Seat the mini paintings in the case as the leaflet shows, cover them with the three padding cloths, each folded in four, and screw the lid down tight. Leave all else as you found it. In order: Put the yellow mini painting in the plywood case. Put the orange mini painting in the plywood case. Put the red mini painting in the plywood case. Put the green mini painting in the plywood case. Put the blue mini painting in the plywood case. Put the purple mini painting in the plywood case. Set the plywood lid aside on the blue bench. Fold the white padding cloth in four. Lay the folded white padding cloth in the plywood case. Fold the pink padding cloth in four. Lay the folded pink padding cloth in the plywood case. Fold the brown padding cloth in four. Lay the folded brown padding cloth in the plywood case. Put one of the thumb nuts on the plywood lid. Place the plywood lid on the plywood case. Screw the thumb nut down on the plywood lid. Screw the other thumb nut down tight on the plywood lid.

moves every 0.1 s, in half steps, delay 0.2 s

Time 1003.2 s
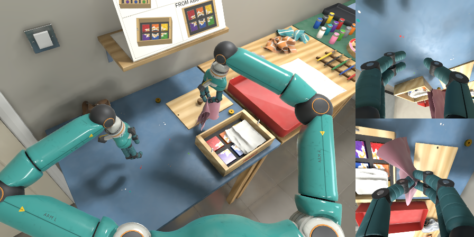C551 R537663413491599513434484573000t500492645i512504646m488505646e599619361 L468684369529594517489486598032t500525645i512476647m488476647e401637304

R521538482507514509500
R524532468507506509500
R526528463508502507500e560498481
R527526461509500505500
R527524461508500507500
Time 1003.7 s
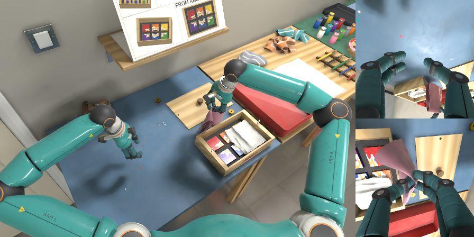C551 R543673409485597522448474581000t500492645i512504646m488505646e613622359 L468684369529594517489486598032t500525645i512476647m488476647e401637304

R527524461508500507500
R527522461510498508500
R528520459508498507500
R528518459507500505500
R524516462507500505500
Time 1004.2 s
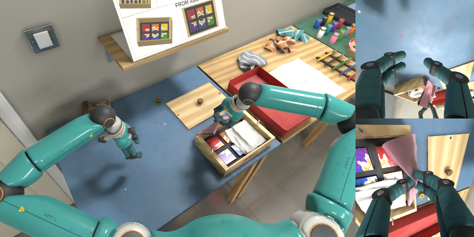C551 R550680398479593531449463578000t500492645i512504646m488505646e629623353 L468684369530594517489486598032t500525645i512476647m488476647e401636304

R522514468507500505500
R518510473505500504500e530498475
R517508476503500503500e525500479
R513506481503500503500e521502482
R508506490e512504491
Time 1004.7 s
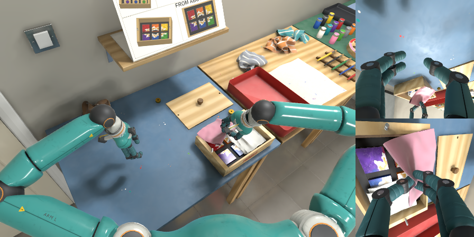C551 R556684389475590536451456575000t500492645i512504646m488505646e640625346 L468684369529594517489486598032t500525645i512476647m488476647e401636304

hold
hold
hold
hold
hold
hold
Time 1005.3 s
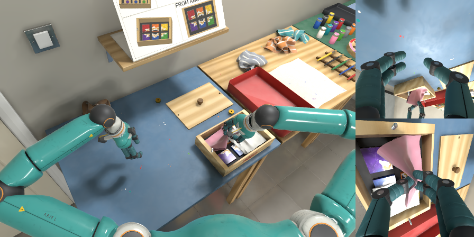C551 R558684387474589537452455575000t500492645i512504646m488505646e643625344 L468684369529594517489486598032t500525645i512476647m488476647e401636304

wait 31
R504504495501500503500
R508508490
R511512487499498504500
R514514486498498506500
R514518484498498506500
R514520484
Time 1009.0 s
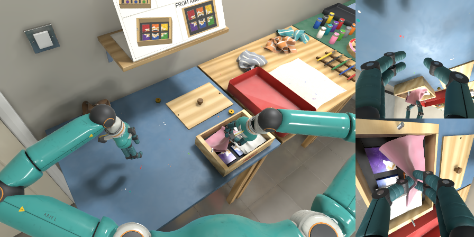C551 R559686385472588537452454575000t500492645i512504646m488505646e645627342 L468684369529594517489486598032t500525645i512476647m488476647e401636304

R514520486497500503500
R510518489495500502500
R509518488496498501500
R510516491496498501500
R508512495496500501500
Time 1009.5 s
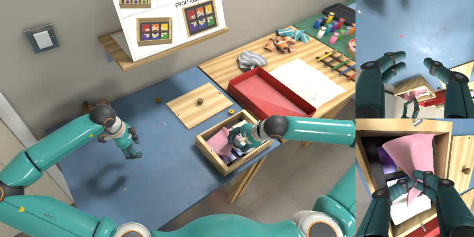C551 R563692381469589534453454575000t500492645i512504646m488505646e650630338 L468684369529594517489486598032t500525645i512476647m488476647e401636304

R504510495
R501506496498500499500
hold
hold
hold
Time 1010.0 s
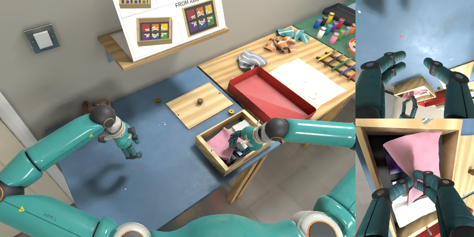C551 R564694379469589532453456576000t500492645i512504646m488505646e651631337 L468684369529594517489486598032t500525645i512476647m488476647e401636304

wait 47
R499502502499506497500
R499502502499512496500
R499502502499516496500
R500502500499516496500
R498504499499514496500
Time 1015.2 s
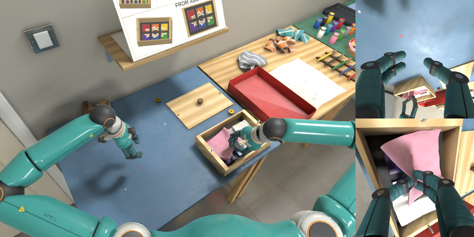C551 R564695379472590533456458579000t500492645i512504646m488505646e650631339 L468684369529594517489486598032t500525645i512476647m488476647e401636304

R498504499499512497500
R500502500
hold
hold
R500500500499500497500
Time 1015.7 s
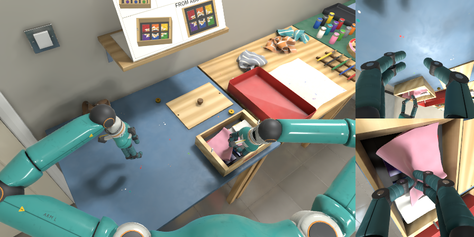C551 R564695379478591535464459584000t500492645i512504646m488505646e647630342 L468684369529594517489486598032t500525645i512476647m488476647e401636304

R500500500493500495500t500520489i500486492m500486492
R500498500489500494500t500506496i500499497m500499497
R500498500488502491500t500491500i500512500m500512500e481486512
R500498500488500491500t500486501i500516501m500515501
R500498500490500492500t500484501i500517501m500516501
R500498500491500495500t500491501i500509501m500509501
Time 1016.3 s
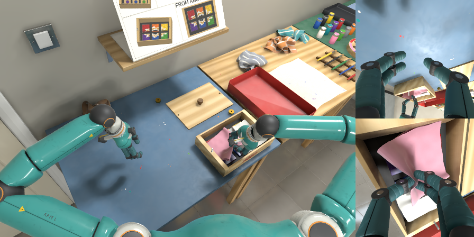C551 R564695379483594529462467586000t500491644i512507645m488508645e644628344 L468684369529594517489486598032t500525645i512476647m488476647e401636304

R500498500495500496500t500497500i500503500m500503500
hold
Rt500501500i500499500
hold
R501500498498500499500
